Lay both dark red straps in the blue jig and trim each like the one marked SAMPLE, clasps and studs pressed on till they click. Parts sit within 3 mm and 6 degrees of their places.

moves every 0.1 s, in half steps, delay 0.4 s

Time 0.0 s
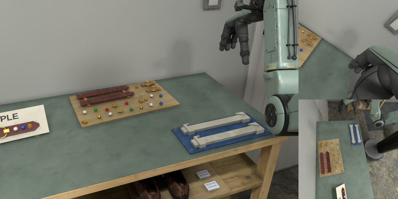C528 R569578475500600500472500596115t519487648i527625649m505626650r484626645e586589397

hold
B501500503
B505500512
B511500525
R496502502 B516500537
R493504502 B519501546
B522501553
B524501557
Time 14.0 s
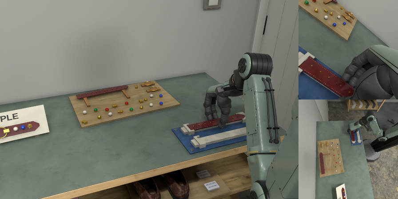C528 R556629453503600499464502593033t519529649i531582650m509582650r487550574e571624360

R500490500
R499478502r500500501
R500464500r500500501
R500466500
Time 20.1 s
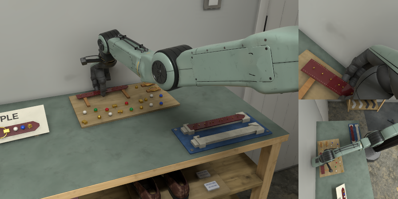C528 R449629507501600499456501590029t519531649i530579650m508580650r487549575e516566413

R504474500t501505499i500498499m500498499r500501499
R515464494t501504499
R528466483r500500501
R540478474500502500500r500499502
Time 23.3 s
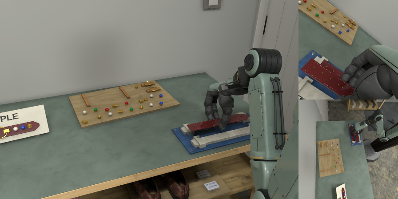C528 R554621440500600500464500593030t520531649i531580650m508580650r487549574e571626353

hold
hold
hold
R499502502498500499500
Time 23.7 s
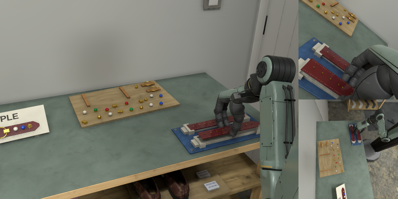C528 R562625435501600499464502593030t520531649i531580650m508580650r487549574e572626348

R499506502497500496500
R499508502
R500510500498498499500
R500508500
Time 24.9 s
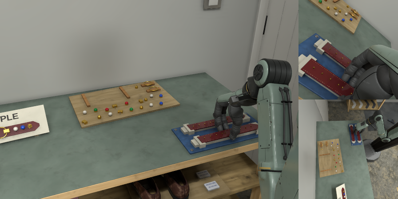C528 R561628435503600497463504593030t520531649i531580650m508580650r487549574e572626347

hold
Rt500502500i500499500m500499500
Rt499500500i500499500m500499500
Rt500499500i500501500m500501500
hold
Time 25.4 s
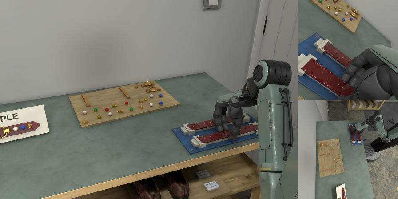C528 R562628435503600497463504593030t520531650i531580650m508580650r487549574e572626347

Rt500499500i500502500m500502500
Rt500499500i500502500m500502500
Rt500496500i500504500m500504500
Rr500500502
Rt500498500r500499504
Rt500501499r500499504
hold
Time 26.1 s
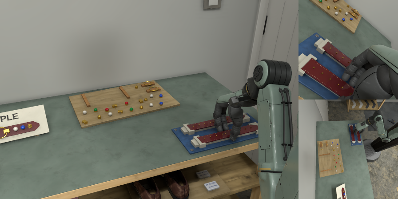C528 R562628435503600497463504593034t519529650i531582650m508582650r487549574e572626347

Rr500500502
R500496500
R500490500
R500474500
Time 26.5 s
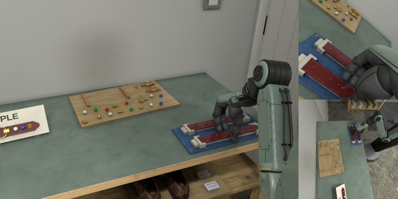C528 R562628435503600497463504593039t519526649i531585650m508585650r487548578e572626347

R500452500
R500452500
hold
R500496500500500500500
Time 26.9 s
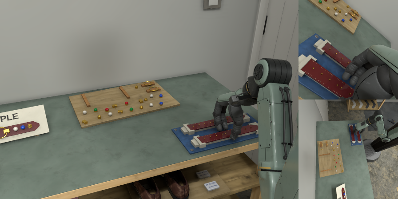C528 R562627435503600497463504593038t519528649i531585650m508585650r487548580e572626347

hold
hold
Rt500499500i499502500m500499499
Rt500490502i498512502m499489493
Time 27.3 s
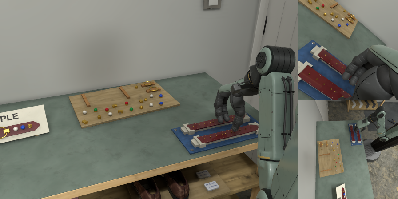C528 R562619435503600497464504593038t519528649i531585650m508585650r487548580e572625354

Rt500476502i496526502m498477475
Rt500469501i492530500m499470454
Rt501470498i492526497m501480451
Rt501480497i493516496m501493470
Rt500490497m501497488
Rm500499494
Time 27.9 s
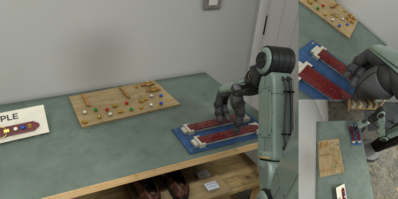C528 R562619435503600497464504593048t519518650i529597652m507573641r487548580e572625354

hold
R498496503503498502500t500505502i499497501
R492488510508496502500t500509502i499493502
R479484525512492502500t500511501i499490501
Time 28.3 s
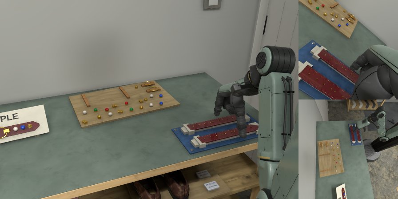C528 R562619435503600497464504593083t520487648i520624649m508553594r487548580e572625354

R466484545514488503500t500510500i500489500
R454486561510486503500t500508500i500490500
R443488574505486503500t500505499i500490500
R439490580503486502500t500503498i500490499
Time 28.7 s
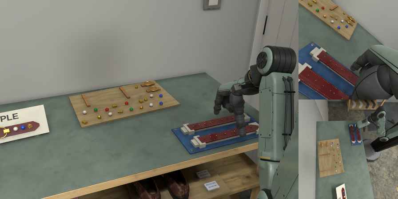C528 R561618436502600500462501593077t519491648i519622649m508552590r487548580e572625354

R438494582503486499500t500505499i500489492
R438496582503486499500t500508499i501490487
R438496582502486501500t500509496i502490484
R439498580503486502500t500510489i501496492
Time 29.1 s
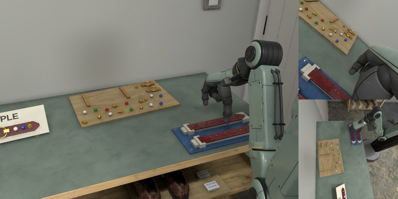C528 R551615449500600507453494588059t519502649i519608650m508552589r487548580e571623364

R438500582503486502500t502511482i502496493
R438502582503488502500t502508485
R438504582504488500500t501504491
R438506582503488499500t500500501
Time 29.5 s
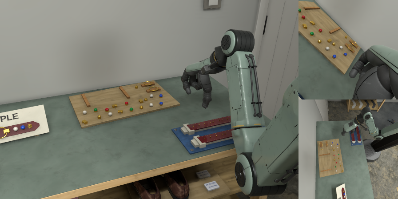C528 R537614468500600507444494583043t520511648i520593637m508552589r487548580e566617379

R438506582502486501500t500501500i500499499m500500498r500500498
R440508579503486502500t500502498i499500500m500501500r500500501
R444512576502488501500t500501500i500498500m500500499r500500499
R449514570500488500500t500500501m500500499r500500499
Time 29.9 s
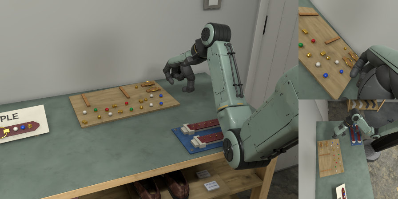C528 R524615486499600508436493576029t522522630i522589630m508552589r487548580e560609393

R459514557498488499500t500501499i500500501m500500501r500500501
R466516545494490499500i500501500r500500501
R478518531492492498500
R489516519494494499500
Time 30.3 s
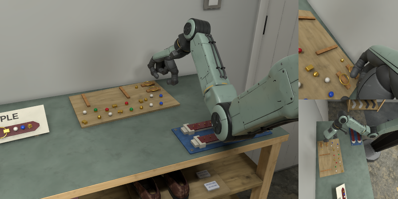C528 R510617503499600507428494569028t522523630i522588630m508553589r487548580e554598406

R496510507497498501500
hold
hold
R501502498500500500500
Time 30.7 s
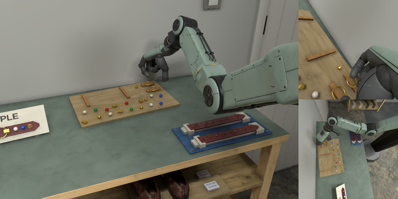C528 R503620514500600501423499563027t522525629i522588630m508553590r487548580e550584417

R500504500
R500512500
R500522500
R501530498
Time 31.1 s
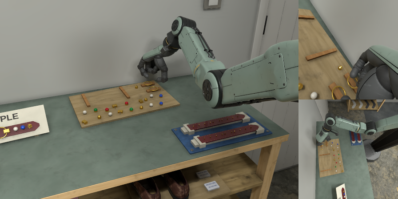C528 R502621514500600500422500563027t522525629i522588630m508553590r487548580e550583418

R500530500
R500528500
R500524500
R500516500
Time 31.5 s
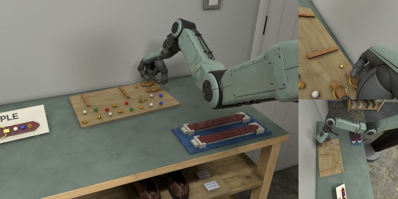C528 R502624514500600500422500562027t522525629i522588630m508553590r487548580e550583418

R500512500
hold
hold
Rt501502500i500498500
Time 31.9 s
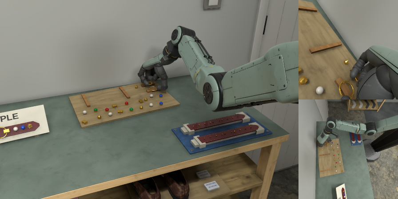C528 R502630514500600500422500562027t522525629i522588630m508553590r487548580e550584417

Rt501505500i501495500
hold
Rt500504500i500495500
Ri500495500
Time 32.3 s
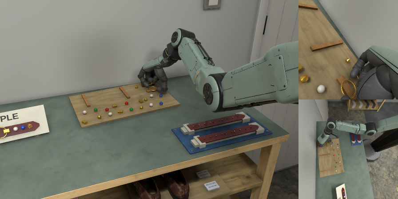C528 R502632514500600500422500563027t522525629i522588630m508553590r487548580e550585417

Rt500502500i500495500
Rt500498500i500499500
Rt500500499i500499499m500500498r500500498
Rm500500496r500500496
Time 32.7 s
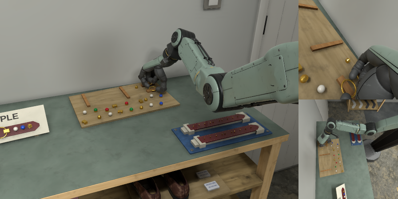C528 R502632514500600500422500563019t522529629i523583630m508553590r487548580e550585417

Rt500503499i500497499
R500496500m500500496r500500497
Rt500502500m500500497r500501497
Rm500500497
hold
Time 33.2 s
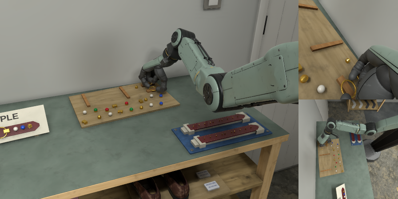C528 R502632514500600500422500563019t522529628i523581630m508553588r487548578e550585417

hold
hold
hold
R498500499
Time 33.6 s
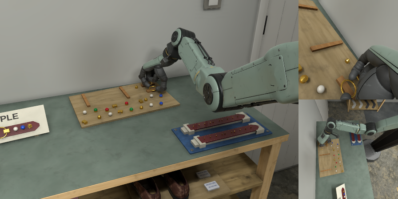C528 R502631514500600500422500563018t522530629i523581630m508553583r487549574e550585417

hold
hold
hold
R502486497500502500500
R508472490500504500500
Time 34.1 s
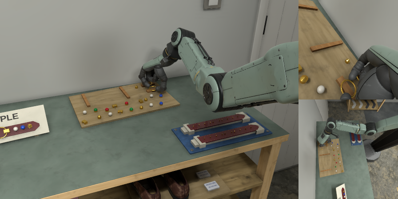C528 R502631514500600500422500562018t522530629i523581630m508553583r487549574e550585417

R521470475500510500500t500501499i500498500
R534476459500514500500m500500501
R546484446500514500500r500500501
R553488438498514499500
R559492432498514499500
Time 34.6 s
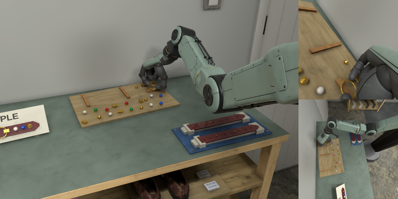C528 R503628513500600500423500564018t522530629i523581630m508553583r487549574e551586416

R563492428498516499500
R565496424497516498500
R566498422496514500500
R566500422497514501500
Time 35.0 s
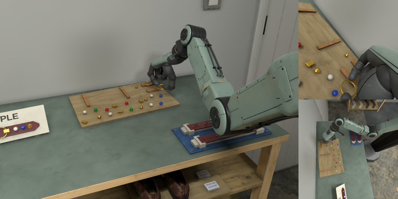C528 R512624502500600501430499572018t522530629i523581631m508553583r487549574e555598406

R566502422498516499500
R565504424497516498500
R565504424497516498500
R564508426497516498500
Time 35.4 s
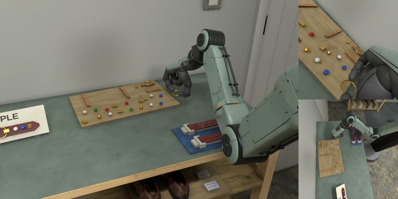C528 R524623488500600501438499579018t522530629i523581631m508553583r487549574e562610392

R562512429497514498500
R552512440498514499500
R542514450498514499500
R531518465497512498500
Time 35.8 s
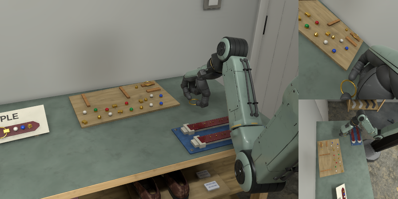C528 R541623469499600501450499586018t522530629i523581631m508553583r487549574e567619377

R520520477497508498500
R510514490498506499500
R504504497
hold
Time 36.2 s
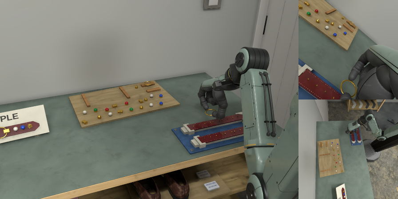C528 R552626456500600501460499591018t522530629i523581631m508553583r487549574e571623363

hold
R500500500498500503500
R501500498497500505500
R503502499496500507500
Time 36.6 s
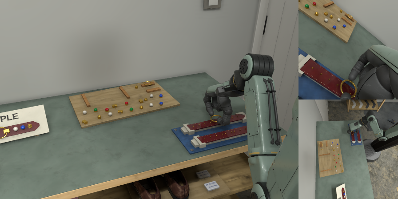C528 R555628452500600500464500593018t522530629i523581631m508553583r487549574e571625359

R502502501497500510500
R502502501497500510500
R501504498497500510500
R501506498497500510500
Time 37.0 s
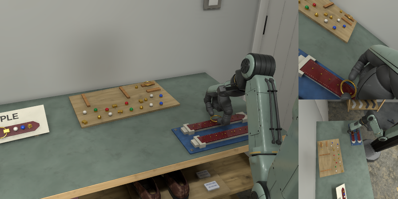C528 R555628452497600499464500593018t522530629i523581631m508553583r487549574e571624359

R502508501498500508500
R500508500
R500510500
hold
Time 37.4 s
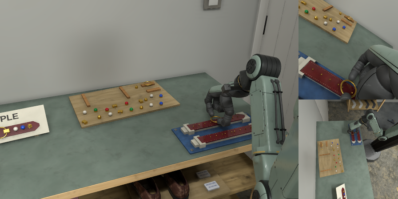C528 R555629452490599496464500593018t522530629i523581631m508553583r487549574e572624360

R500502500
hold
hold
hold
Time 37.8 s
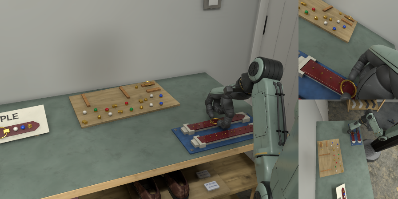C528 R555631452487599495464500593018t522530629i523581631m508553583r487549574e573625359

R501500498
hold
R500502500
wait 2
R500500500
hold
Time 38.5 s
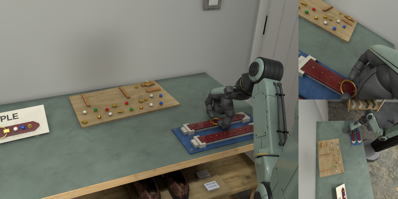C528 R556631452487599495464500593018t522530629i523581631m508553583r487549574e573625358

R499500502
hold
R500502500
hold
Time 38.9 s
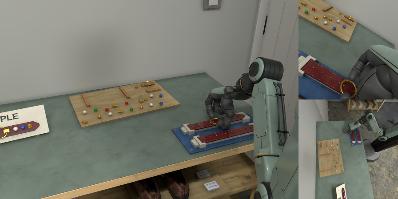C528 R556631452487599495464500593018t522530629i523581631m508553583r487549574e573625358

hold
Rt499500500
Rt499500500i500499500
Rt500499500i500501500
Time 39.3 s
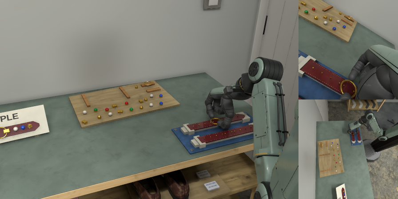C528 R555631452487599495464500593018t522530629i523581631m508553583r487549574e573625358

hold
Rt501499500i500502500
Rt501498500i500502500
Rt500497500i499504500m500500501r500500501
Rt499496500i499505500m500500503r500499503
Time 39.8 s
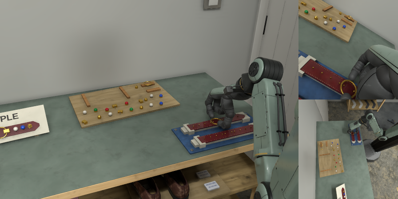C528 R555631452487599495464500593018t522529629i523581631m508553583r487549574e573625358

Rt499498500m500500504r500499504
Rm500500504
R500498500m500500503r500500502
R500492500
R500486500m500500501r500500501
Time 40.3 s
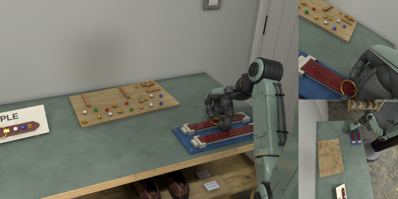C528 R555631452487599495464500593025t522525629i522586631m508553585r487549576e573625358

R500482500
R500482500
R500488500
hold
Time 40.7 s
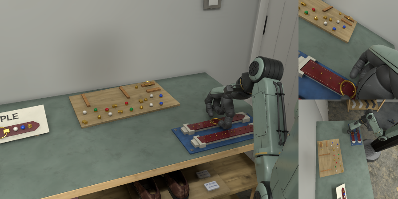C528 R556630452487599495464500593026t522525629i522588631m508553589r487548579e573625359

hold
hold
R484490505500506500500t500504500i500496500
R466480508499510497500t500507500i501493500
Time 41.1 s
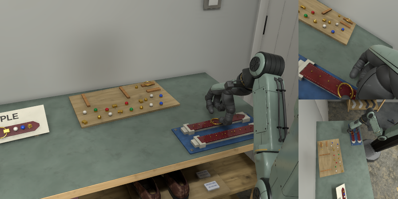C528 R556627452487599495464500593026t522525629i522588631m508553589r487548579e573624361

R443480512500512496500t500510500i501490500
R425484515502514497500t500503500i500499499
R411488519502516497500t500499499i500500499m500500498r500500498
R403490522500516496500t500496500i500497500m500500501r500500501
R399494521503514495500t500501500m500500501r500500501
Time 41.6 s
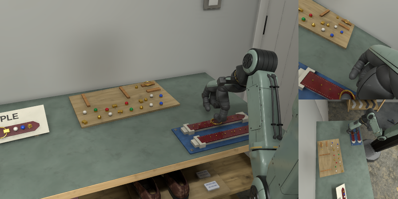C528 R550624453488599496469500595019t522530629i523583631m508553589r487548579e572624363

R398496523503514495500t500503500
R398498523502514497500t500504500i500497500
R399500521501514498500t500504500
R397504520502516497500t500503500
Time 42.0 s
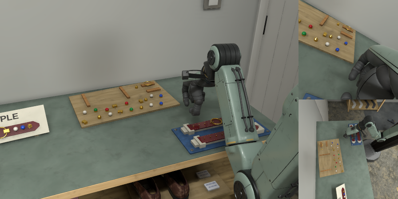C528 R531622458491600497480501598017t522530629i523579631m508553589r487548579e564622367

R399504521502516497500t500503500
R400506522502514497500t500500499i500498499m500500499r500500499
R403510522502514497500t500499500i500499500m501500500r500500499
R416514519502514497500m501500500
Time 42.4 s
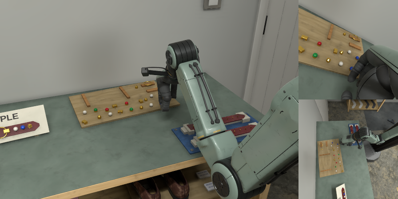C528 R508622463495600499492501600010t522535629i523576631m508552590r487548580e552618374

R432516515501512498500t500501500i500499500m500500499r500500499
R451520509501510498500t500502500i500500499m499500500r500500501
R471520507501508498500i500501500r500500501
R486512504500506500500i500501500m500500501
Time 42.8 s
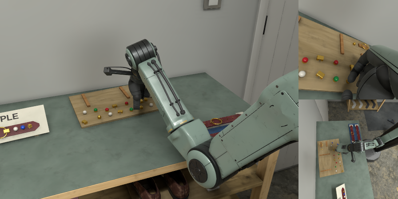C528 R486624468498600500503500600009t522536629i524575631m508552589r487548579e538612379

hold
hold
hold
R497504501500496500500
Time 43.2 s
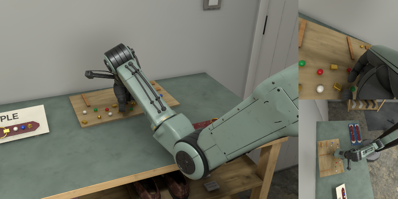C528 R477628470500600500511500599008t522537629i524575630m508552589r487548580e530607381

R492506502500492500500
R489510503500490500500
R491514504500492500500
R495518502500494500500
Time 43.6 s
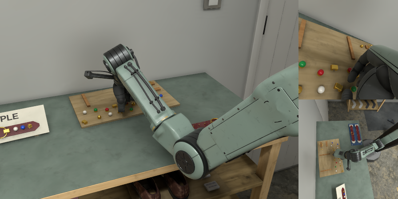C528 R477628470500600500511500599007t522537629i524575631m508552589r487548580e530607382

R498518499
R500516500
R500512500
hold
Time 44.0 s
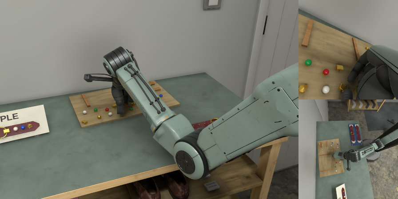C528 R475631470500600500505500600007t522537629i524575631m508552589r487548580e530607382

hold
Rt500501500i500499500
Rt500504500i500495500
hold
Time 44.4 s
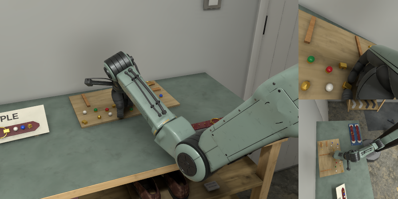C528 R474634470500600500504500600007t522537629i524575630m508552589r487548580e531608381

Rt500504500i500495500
Ri500495500
Rt500502500
Rt500499499i500499499m500500499r500500499
R500502500i500500499m500500497r500500497
Rt500502498i500498499m500500496r500500496
